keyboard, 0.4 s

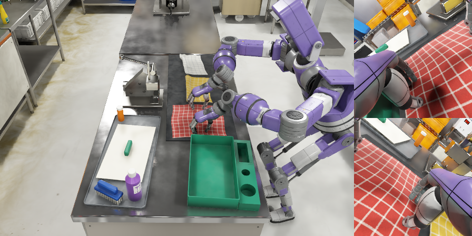R 110 935 1233, -9 100 0, -100 -9 -3, 39, tips 14 16 125, 21 69 125, 4 69 125, -13 70 122. L 113 935 1059, -9 100 0, 100 9 2, 35, tips 14 -19 125, 21 -69 125, 4 -69 125, -12 -70 122. Base. Camera 958, 0 63 77, 100 0 0

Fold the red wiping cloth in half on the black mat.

R> a3 r2 s1 l5 x17 thumb 0 5 -1 L> a3 r1 l5 x11 thumb 0 -3 0
